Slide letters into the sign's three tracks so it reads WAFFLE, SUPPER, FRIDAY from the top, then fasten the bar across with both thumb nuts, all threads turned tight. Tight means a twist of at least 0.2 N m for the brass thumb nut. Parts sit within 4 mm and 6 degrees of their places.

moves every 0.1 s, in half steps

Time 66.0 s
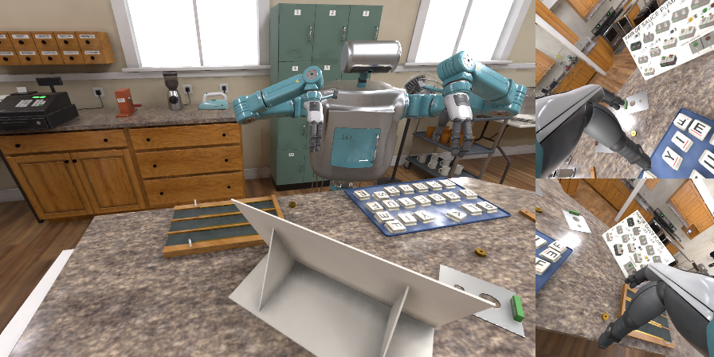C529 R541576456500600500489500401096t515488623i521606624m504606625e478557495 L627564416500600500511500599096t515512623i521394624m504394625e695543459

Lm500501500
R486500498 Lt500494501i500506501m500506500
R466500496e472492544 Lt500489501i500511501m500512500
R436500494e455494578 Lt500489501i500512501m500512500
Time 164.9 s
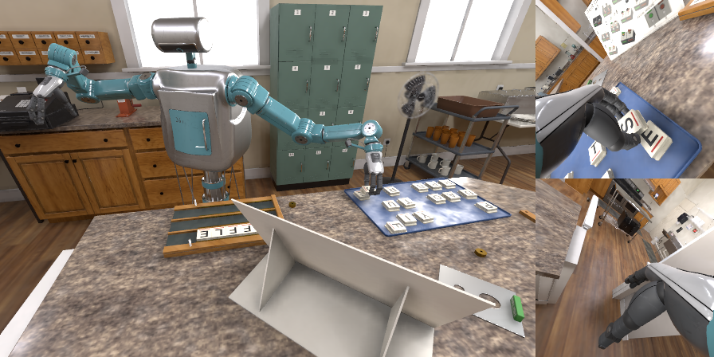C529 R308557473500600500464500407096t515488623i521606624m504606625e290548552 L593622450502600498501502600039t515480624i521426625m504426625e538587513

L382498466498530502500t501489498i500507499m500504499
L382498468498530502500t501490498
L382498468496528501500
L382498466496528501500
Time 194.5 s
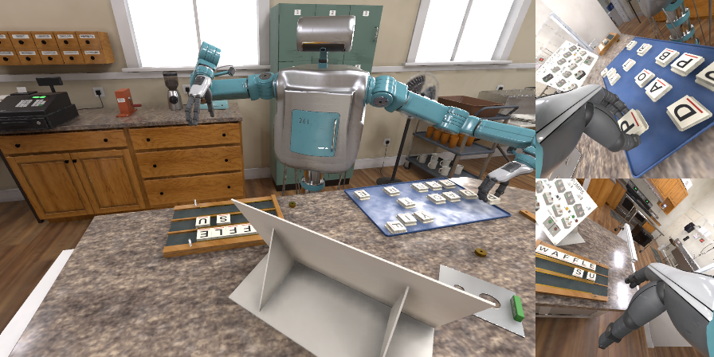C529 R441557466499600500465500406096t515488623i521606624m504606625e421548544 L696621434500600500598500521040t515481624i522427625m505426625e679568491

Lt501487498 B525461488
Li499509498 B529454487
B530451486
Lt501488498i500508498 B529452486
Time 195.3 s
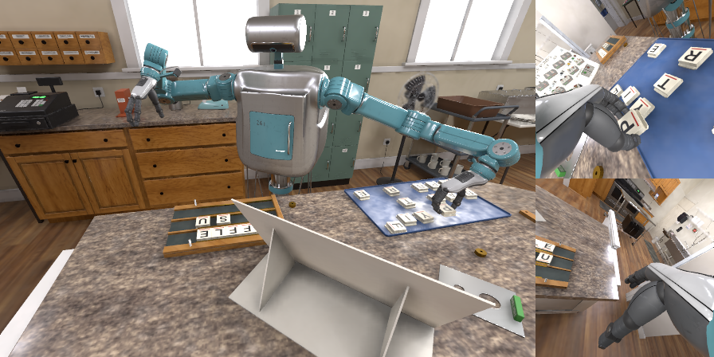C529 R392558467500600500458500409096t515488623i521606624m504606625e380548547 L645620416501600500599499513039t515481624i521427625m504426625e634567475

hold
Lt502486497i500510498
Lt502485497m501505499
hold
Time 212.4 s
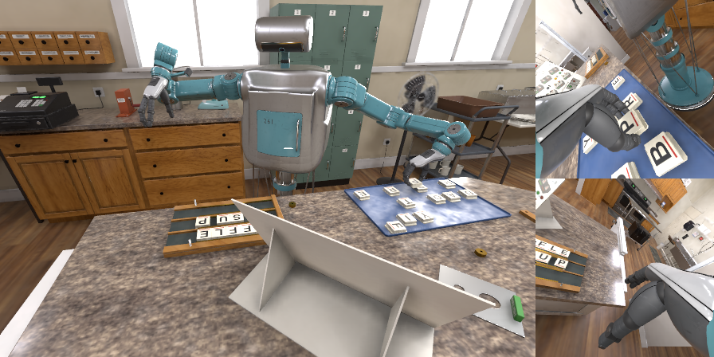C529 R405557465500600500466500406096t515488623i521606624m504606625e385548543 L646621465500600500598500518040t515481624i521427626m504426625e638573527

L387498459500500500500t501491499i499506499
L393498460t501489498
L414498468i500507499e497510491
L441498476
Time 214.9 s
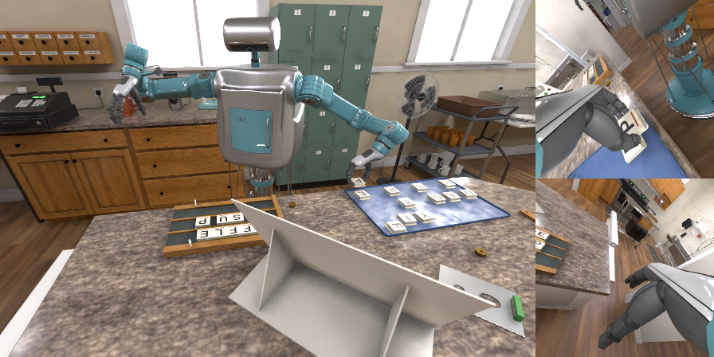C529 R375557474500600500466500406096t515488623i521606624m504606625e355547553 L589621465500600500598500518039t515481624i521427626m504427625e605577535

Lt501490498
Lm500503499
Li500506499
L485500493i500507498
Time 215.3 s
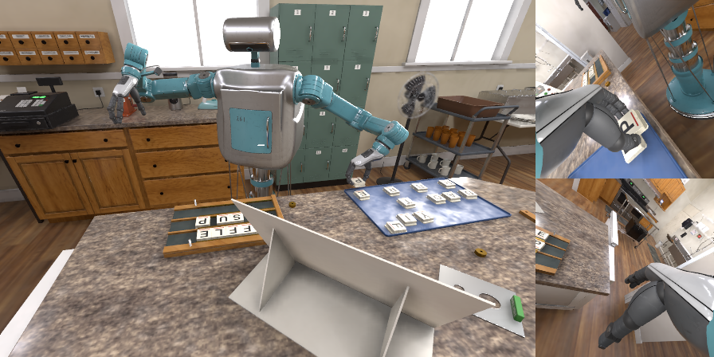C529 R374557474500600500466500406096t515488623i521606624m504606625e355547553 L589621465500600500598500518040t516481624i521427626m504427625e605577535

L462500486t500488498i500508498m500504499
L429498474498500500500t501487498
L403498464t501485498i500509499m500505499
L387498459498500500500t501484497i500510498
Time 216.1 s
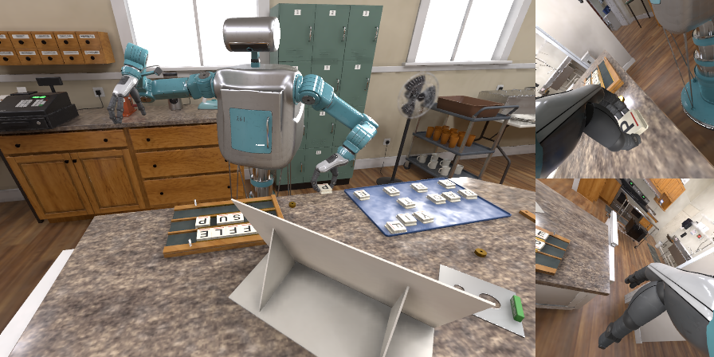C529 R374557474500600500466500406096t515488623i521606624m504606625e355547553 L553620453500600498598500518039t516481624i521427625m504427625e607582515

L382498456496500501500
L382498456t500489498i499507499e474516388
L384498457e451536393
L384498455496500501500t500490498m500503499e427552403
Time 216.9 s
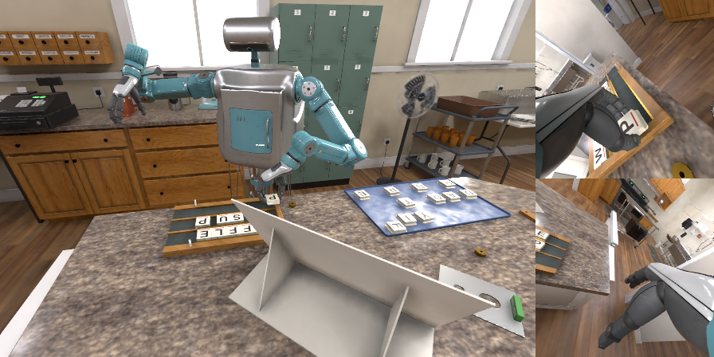C529 R375557474500600500466500406096t515488623i521606624m504606625e355547553 L499620433500600494598501518040t515481624i521427626m504427625e579597474

L382500456e386520443
L381498458496500501500e386508451
L381498458t501486498i500509499m501505499e387498457
L382500456496500501500t501485497i500510498
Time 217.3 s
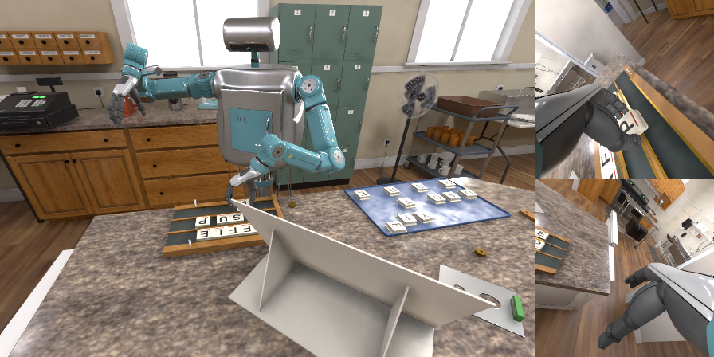C529 R374557474500600500466500406096t515488623i521606624m504606625e355547553 L474620424500600492598501518039t515481624i521427625m504427625e555599463

L382500456
L380500456496502499500t501486498i500509498e394466464
L379500458t501487498e401450463
L382498456496500501500e397444473
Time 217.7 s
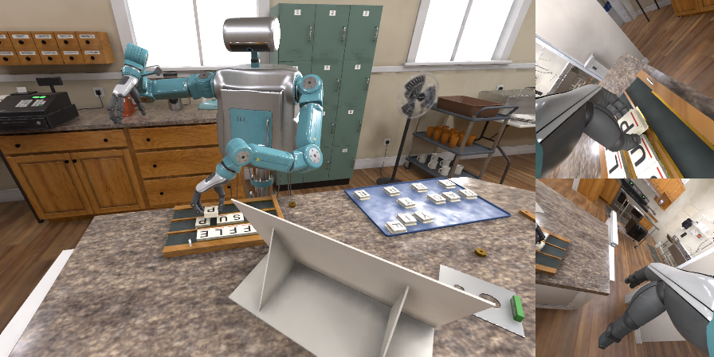C529 R374557474500600500466500406096t515488623i521606624m504606625e355547553 L448620415501600490599501517039t515481624i521427625m504427625e532591455

L384498457t501487498i499507499m500504499
L400500465496500501500t501488498
L427500476e430444495
L460500485e463460494
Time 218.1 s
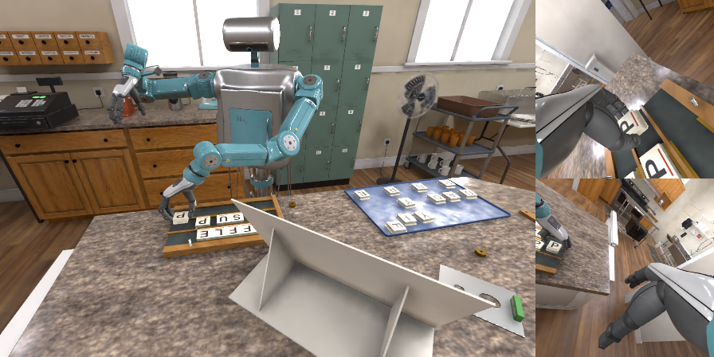C529 R374557474500600500466500406096t515488623i521606624m504606625e355547553 L429620408501599489599501517040t515481624i521427625m504427625e511578453

L485500493
Lt501489498
Li500507499
hold
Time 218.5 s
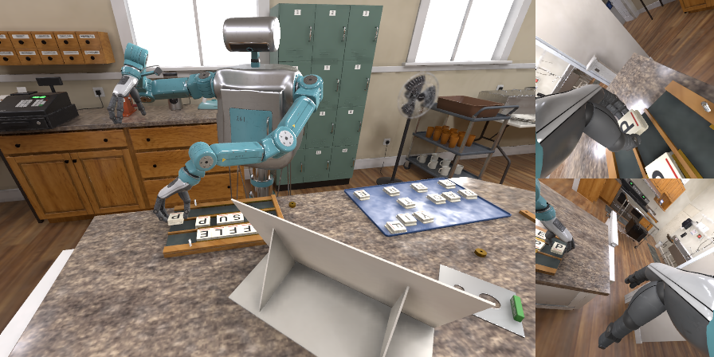C529 R374557474500600500466500406096t515488623i521606624m504606625e355547553 L426620407500599488599502517040t516481624i521427626m504427625e509576453

hold
hold
L504514501500500498500e503498496
L506528499501500496500e501496494
L506528499501500496500e501496496
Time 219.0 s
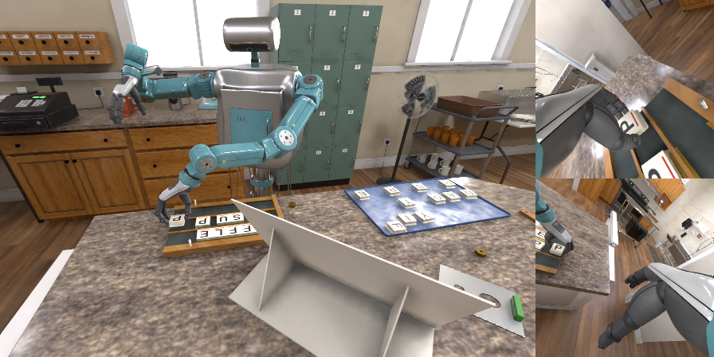C529 R374557474500600500466500406096t515488623i521606624m504606625e355547553 L426623407502599488599500517040t516481624i521427626m504427625e510576453

L504522501e502498498
L501512508e509502497
L502508512502500500500e511504496
L507508509512500502500e507496493
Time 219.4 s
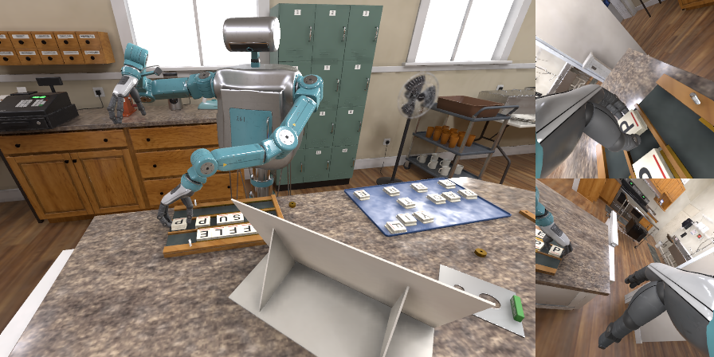C529 R374557474500600500466500406096t515488623i521606624m504606625e355547553 L427626408502599488599500517040t515481624i521427626m504427625e511576452

L514508502522500504500e501486492
L520506501520500503500e510494491
L526506502
L534504504504500501500
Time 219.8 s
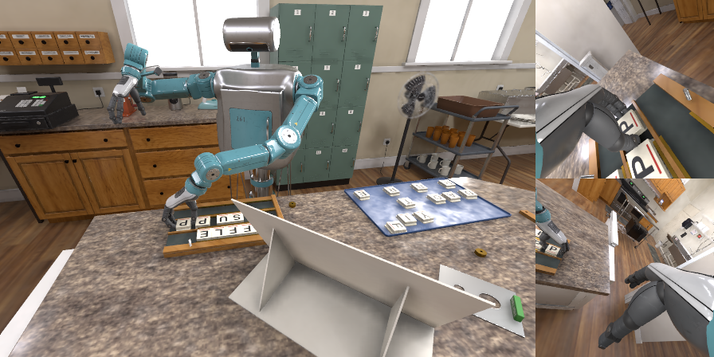C529 R374557474500600500466500406096t515488623i521606624m504606625e355547553 L431627408500600499599500517040t514481624i521427626m504426625e514575450

L540502505t502491499i500506499m500503499
L544500505t500497500i500502500m500501500
L545498507500500500500t499500500i500499500m500499500
L541498507t499501500m500498500
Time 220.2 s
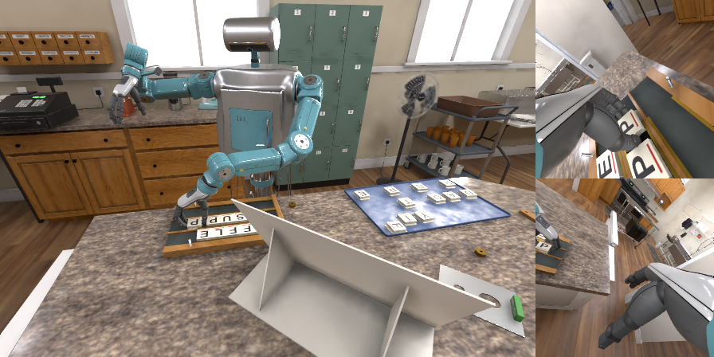C529 R374557474500600500466500406096t515488623i521606624m504606625e355547553 L440627410500600500598500517041t515482624i521426626m504426626e525580449

L534500506t500502500i500498500m500498500
L524498504t500503500i500498500m500498500
L516498503t500504500i500496500m500496500
L508498501
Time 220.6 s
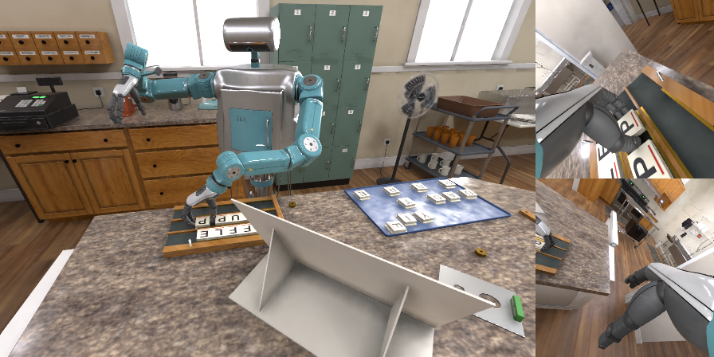C529 R374557474500600500466500406096t515488623i521606624m504606625e355547553 L445627411500600500598500517047t514485624i521423626m504423626e531582448

hold
hold
hold
hold
Lt500499500i500499500e492516513
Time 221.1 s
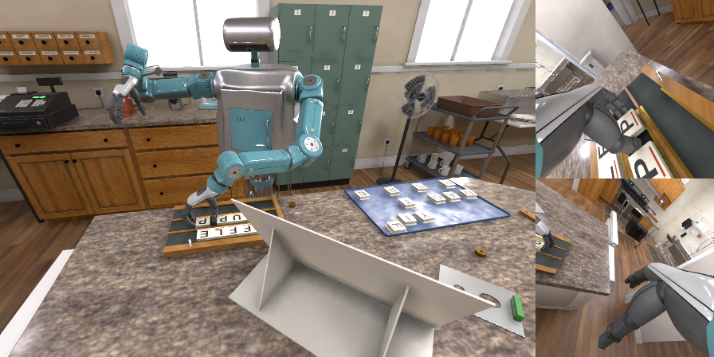C529 R374557474500600500466500406096t515488623i521606624m504606625e355547553 L446627411500600500599500517051t514487624i521421626m504421626e532582448

Lt501499500e484528524
Le479530527
Le478526525
Le483520519
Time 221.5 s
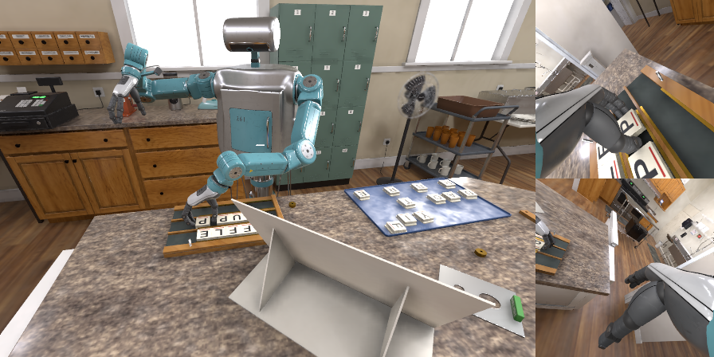C529 R374557474500600500466500406096t515488623i521606624m504606625e355547553 L446627411500600500599500517051t515486624i521420626m504421625e527587453

hold
hold
hold
L500488500t500501500m500499500
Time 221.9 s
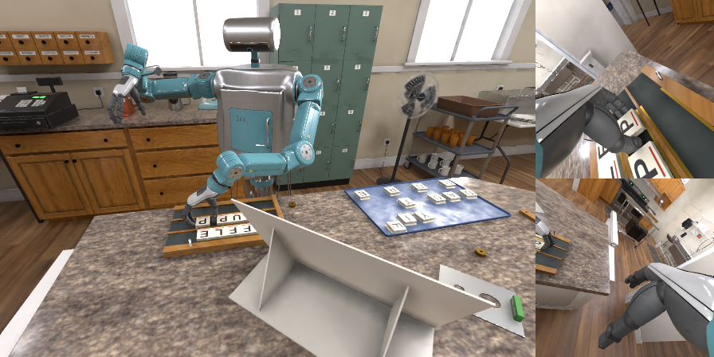C529 R374557474500600500466500406096t515488623i521606624m504606625e355548553 L446627411500600500599500517051t515486624i521420626m504421625e526589454

L504474501
L517464505
L538466512500498500500
L569480524
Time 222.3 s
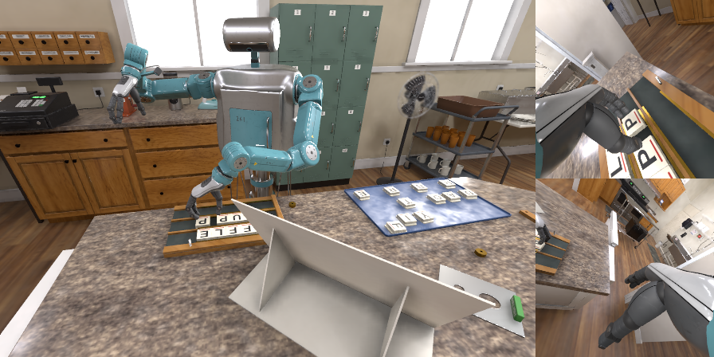C529 R374557474500600500466500406096t515488623i521606624m504606625e355548553 L451620413500600500598500518052t515487624i521420626m504420625e531589454

L598494532
L612502537
L615502539502498500500
L615504539
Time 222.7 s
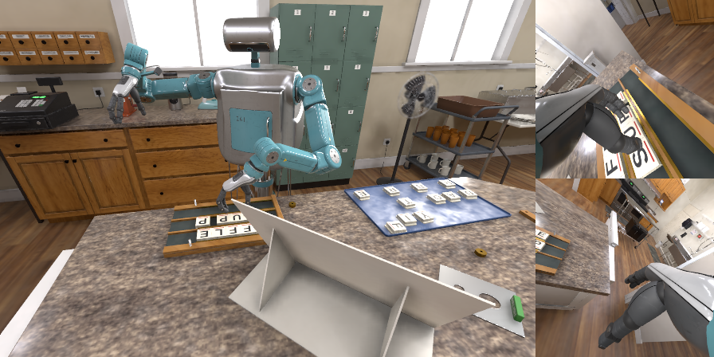C529 R374557474500600500466500406096t515488623i521606624m504606625e355548553 L475619420499600499598501519052t515487624i521420626m504420625e552595459

L615504537502498500500
L615504537
L615504539
L615504539500498500500
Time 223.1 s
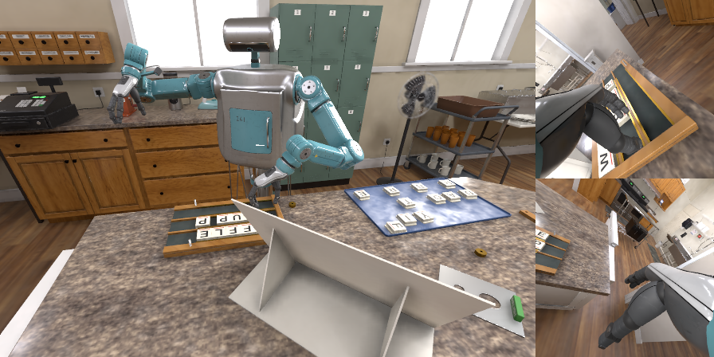C529 R375557474500600500466500406096t515488623i521606624m504606625e355548553 L497620427499600499598501520052t515487624i521420626m504420625e576595469

L615504537e604468570
L615504537e599456575
L615506537e595442576
L615506537502498498500e586438583
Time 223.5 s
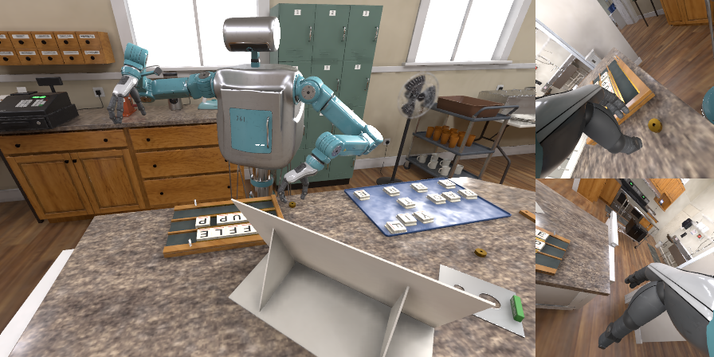C529 R374557474500600500466500406096t515488623i521606624m504606625e355547553 L522621435498600499598502521052t515487624i521420626m504420625e599585485

L615504537e566450590
L615502537500498500500e542470600
L615504537e520490603
L615504537e506500596
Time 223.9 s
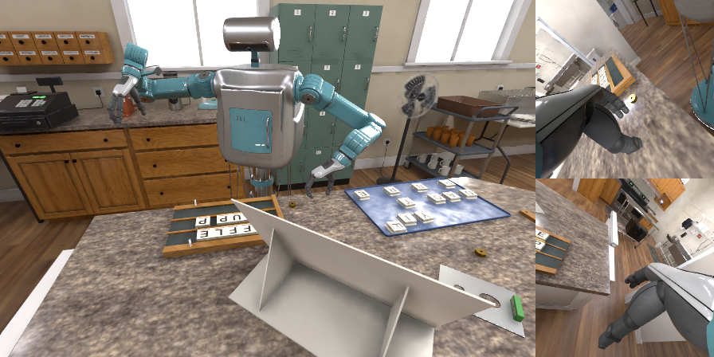C529 R374557474500600500466500406096t515488623i521606624m504606625e355547553 L547621443498600499597503522052t515487624i521420626m504420625e609578506

L615506537502498498500
L617506538
L617506538502498498500
L617506540
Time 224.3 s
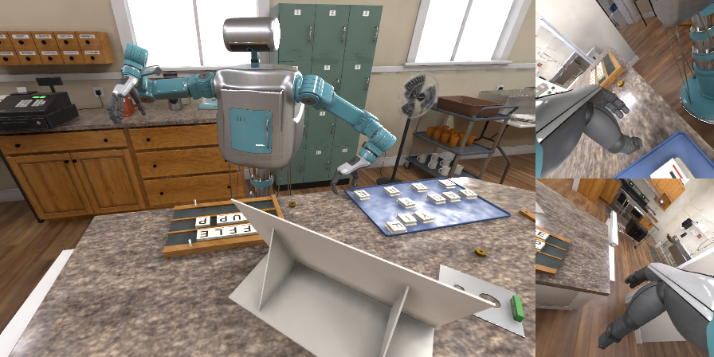C529 R374557474500600500466500406096t515488623i521606624m504606625e355547553 L575622452498600499597502523052t515487624i521420626m504420625e608578523

L611506539502496500500
L590504529
L564504521
L533504511
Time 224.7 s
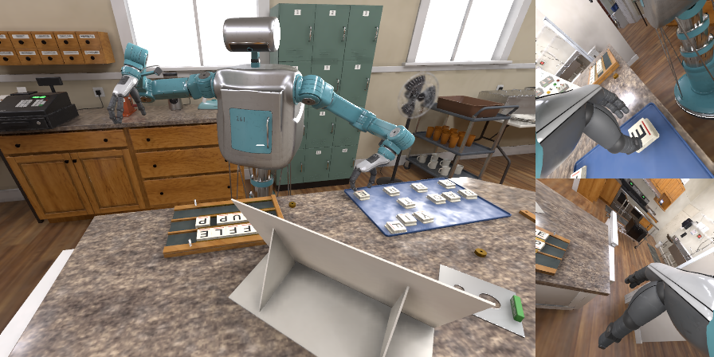C529 R375557474500600500466500406096t515488623i521606624m504606625e355547553 L592622457497600499597503525052t515487624i521420626m504420625e608577529

L509502506500500498500
hold
hold
hold
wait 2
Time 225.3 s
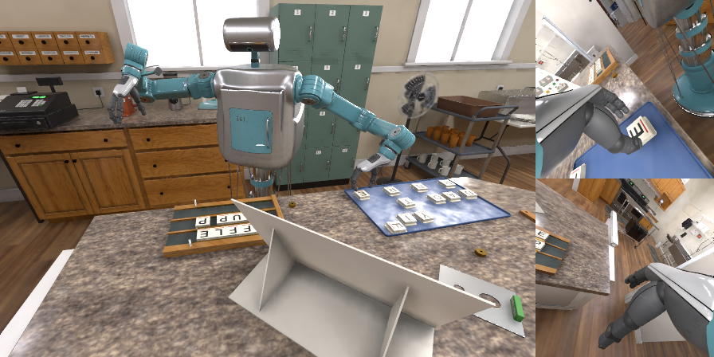C529 R374557474500600500466500406096t515488623i521606624m504606625e355547553 L592623457498600499597502525052t515487624i521420626m504420625e608577529

L502516498500498500500
L504530499
L502534498
L500530498t500497500i500503500m500503500
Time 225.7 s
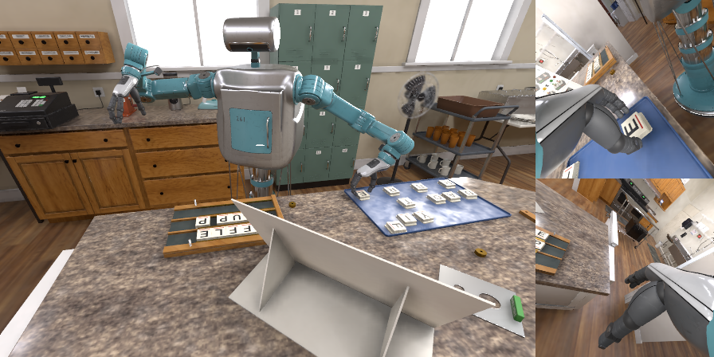C529 R375557474500600500466500406096t515488623i521606624m504606625e355547553 L593628457498600499597502525052t515487624i521420626m504420625e607578529

L500524500t500495500i500505500m500505500
L500516500t500495500i500505500m500505500
L500508500t500495500i500505500m500505500
Lt500499500i500502500m500501500
